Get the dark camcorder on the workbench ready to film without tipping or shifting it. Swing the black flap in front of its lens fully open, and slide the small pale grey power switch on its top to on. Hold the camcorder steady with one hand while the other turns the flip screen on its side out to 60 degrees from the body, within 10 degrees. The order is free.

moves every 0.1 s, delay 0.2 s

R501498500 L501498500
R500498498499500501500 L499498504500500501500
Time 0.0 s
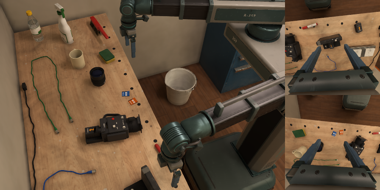C551 R480722495500600499534499406080e505659495 L516722343500600500534500406080e539659353

R498498494499501502460 L495498511500501502500
R495498488497502504460 L490498523499501503500
R491498482495502507460 L484498536498501505500
R487496476494503510471 L481497546498502507500
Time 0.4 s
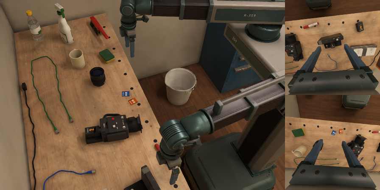C551 R479722494498600498533499406059e506659494 L514722346498600500533500406080e539659355

R483494470492504512500 L481497552498503508500
R481492467491505513500 L482496553498503509500
R481490467491505513500 L484496553498502509500
R482488468491504513500 L487495553498502508500
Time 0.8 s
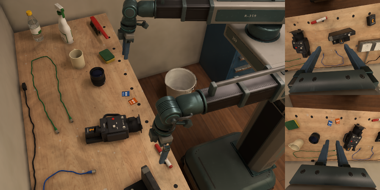C551 R473720482483598488529494405022e508659490 L506721366488599496530500405080e538659372

R482486468491504514500 L489495552498503508500
R482483469490505514500 L491494551499503508500
R483481471490505514500 L494493550499503509500
R484480473491505514500 L496493550498503509500
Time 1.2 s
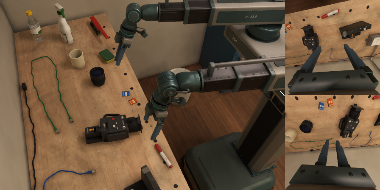C551 R464716469464591478524486404022e512659484 L500720389476597494526500404080e540659392

R485478474491505514500 L499492549498502508500
R486477475491504514500 L501492548498502508500
R488475476491504513500 L503491547498503508500
R490476480491504512500 L504491544499503508500
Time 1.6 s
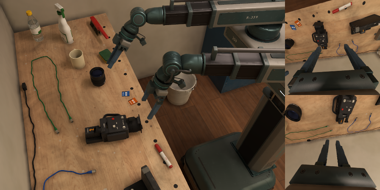C551 R457708457445578470521478405022e516659479 L498717410464593492523500403080e545659411

R492479484493503510500 L506491539499503508500
R495483489495502508500 L506492531499502506500
R498488493496502505500 L505495521499501504500
R500492496498501503500 L504497511
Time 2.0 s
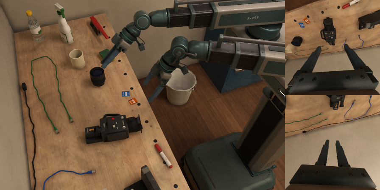C551 R452699449432564465520470407022e520659475 L499714428453588491519500402080e552659427

hold
hold
hold
L501498500
hold
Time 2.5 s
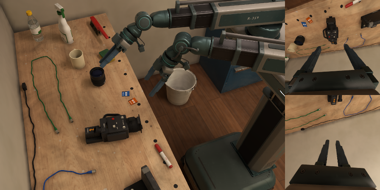C551 R452697448429561464520469407022e521659474 L500714432452587491519500402080e555659432

R502498499
R503498499
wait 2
R501498500
hold
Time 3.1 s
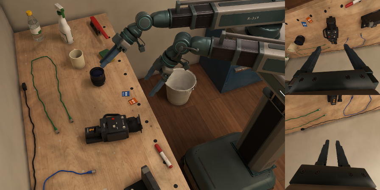C551 R452697448429561464520469407022e522659474 L500714432451587491519500402080e555659432

R501500500 L502500500
R502503500e501505500 L502504500e500505499
R502508500e501510500 L501509500e500510499
R501513500e501515500 L501513499e501515499
R501517500e500519500 L501517499e501519499
R501520500e500521499 L501521500e500521499
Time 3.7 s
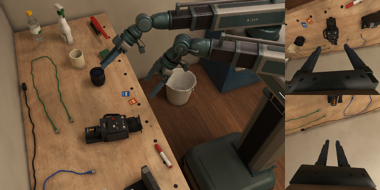C551 R452700448429561464520469407022e521661474 L500716432452587491519500402080e555661432

R502524499e499522499 L501524500e498522500
R502527499e498522498 L502527500e497522499
R501526500e498522499 L502526500e498522499
R501524500e499522500 L501526500e499522499
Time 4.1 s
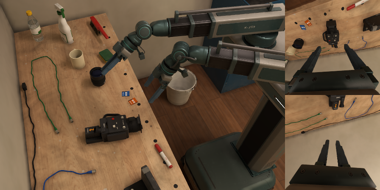C551 R452710448430561464520469407022e521670474 L500726432452587491519500402080e555670431

R502523500e500522500 L501525500e500522499
R502524500e500522499 L502526499e500522499
R501524500e500522499 L502525499e500522499
R501523500e500522499 L501525500e500522500
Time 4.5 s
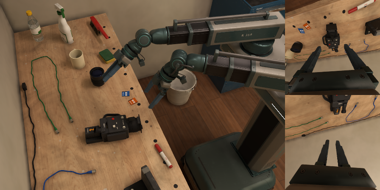C551 R452720448430562465519469407022e521680473 L500736432453588491519500402080e554680431

R501523500e500522500 L501525500e500522500
R502524500499500502500e500522499 L502525500e500522500
R502524500e500522499 L502525500e500522500
R501524499e500522499 L501525500e499522500
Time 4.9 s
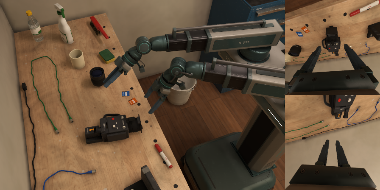C551 R452730448430562465519469407022e521690473 L500746432453588491519500402080e554690431

R501524499e499522499 L501525500e499522500
R501524500e500522500 L501525500e499522499
R502523500e500522500 L501525500e500522499
R502523500e500522500 L501525500e500522500
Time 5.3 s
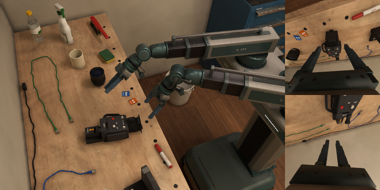C551 R452740448430562465519469407022e521700473 L500756432453588491519500402080e554700431

R501524500e500522499 L501526500e500522499
R501523500e500522500 L502524500e501522499
R501523500e500522500 L502524499e501522499
R501524500e500522499 L501525500e500522499
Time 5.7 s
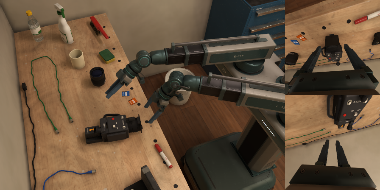C551 R452750448430562465519469407022e521710473 L500766432453588491519500402080e554710431

R501524500e499522499 L501526500e499522500
R501523500e500522499 L501525500e500522500
R502523499e500522499 L501524500e501522499
R502522500e501522500 L501523500e501522500
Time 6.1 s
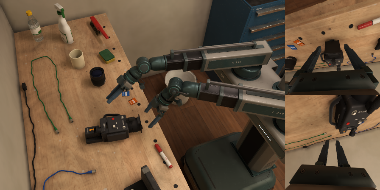C551 R452760448430562465519469407022e521720473 L500776432453588491519500402080e554720431

R501519500e502522500 L501520500e503522500
R501514500e502519501 L501516500e504519500
R501509500e501512500 L501510500e502512500
R501504500e500506500 L501504499e501506499
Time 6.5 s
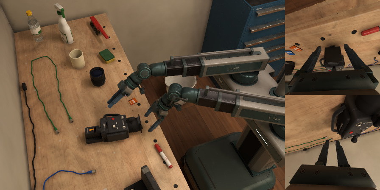C551 R452769448429561464520469407022e521730474 L500786432452587491519500402080e555730431

hold
hold
hold
hold
L495499500
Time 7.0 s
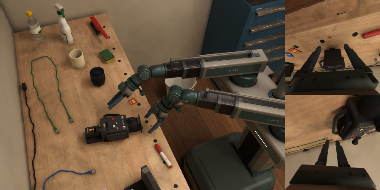C551 R452771448429561464520469407022e521733474 L500788432452587491519500402080e555733431

L489500499500501499500
L483502498501501497500
L481503497501500496500
L483503497501500496500
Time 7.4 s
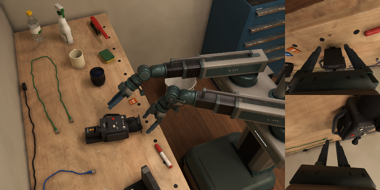C551 R452771448429561464520469407022e521733474 L497788432453588491518500402080e552733431

L488503498501500496500
L492502499501500496500
L495501499
L498500499500500499500
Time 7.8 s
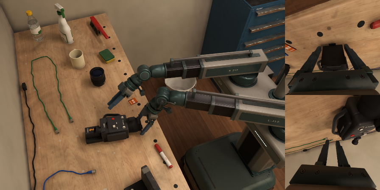C551 R452771448429561464520469407022e521733474 L490790431458591493518500402080e542733430

L501499499
hold
L501498500500500500488
L501499500
hold
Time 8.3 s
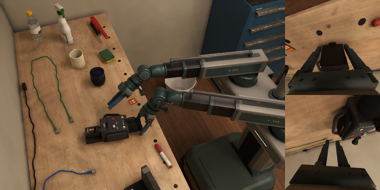C551 R452771448429561464520469407022e521733474 L489791431460591493518500402080e539733430

hold
L501498500
hold
L502498500
L505498501500500501500
L509497501500500502500
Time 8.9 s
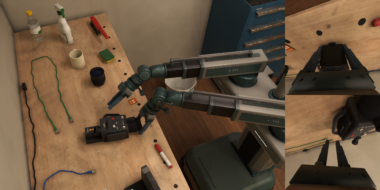C551 R452771448429561464520469407022e521733474 L489791431460591493518500402070e539733430

L515495502499500504500
L519492503499500507500
L520487503498500511500
L518483503497500514500
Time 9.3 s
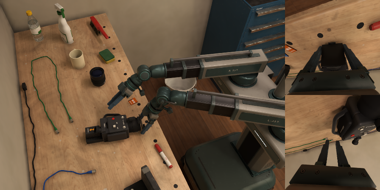C551 R452771448429561464520468407022e521733474 L492790431457590492518500402070e543733430

L514479503498501516500
L511476502497500517500
L507474501496500517500
L502476500497500515500
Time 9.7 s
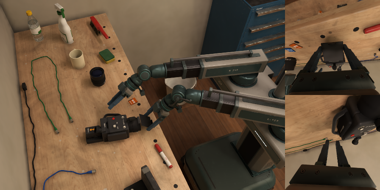C551 R452771448429561464520468407022e521733474 L499783432440579490517501402070e559733432

L499479499498500512500
L498482499498500510500
L499487500498500507500
L499492500
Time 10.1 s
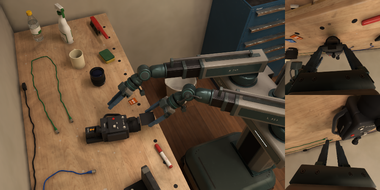C551 R452771448429561464520469407022e521733474 L500774432425565487518501402070e570733433

L500495500
L501496500500500501500
hold
hold
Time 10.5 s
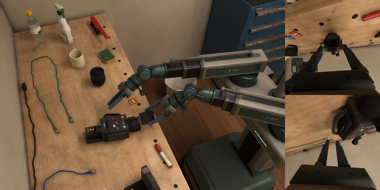C551 R452771448429561464520469407022e521733474 L499772433422561486518500402070e572733433

L501498500500500500510
hold
hold
hold
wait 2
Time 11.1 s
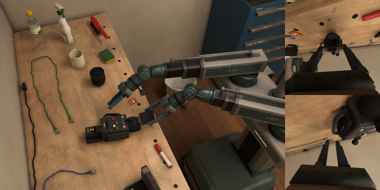C551 R452771448429561464520469407022e521733474 L499772433422561486518500402077e572733433

L501498499
L498495499500500502500
L495491498500500505460
L491487494501500507460
L489485487504499508460
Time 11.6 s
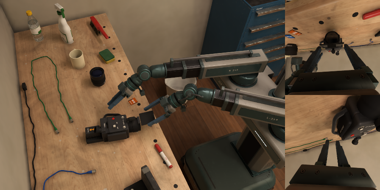C551 R452771448429561464520469407022e521733474 L498771432421559486518500402080e572733433

L490488479510497507500
L492493472515496505460
L494496469517495504460
L494497470518495503460
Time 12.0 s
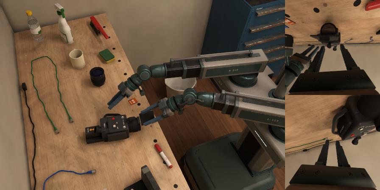C551 R452771448429561464520468407022e521733474 L494766426416552489520512403045e571733428

L492499476519495501500
L488500482519495500500
L483501489518494499500
L480502494518494498500
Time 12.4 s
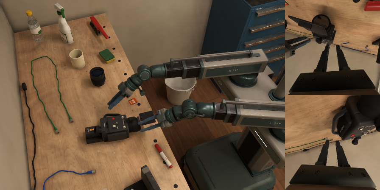C551 R452771448429561464520469407022e521733474 L490766414415552497526539412017e569733415

L478503497518494498500
L478502496518494497500
L478501496518494497500
R503498500 L478500495518494498500
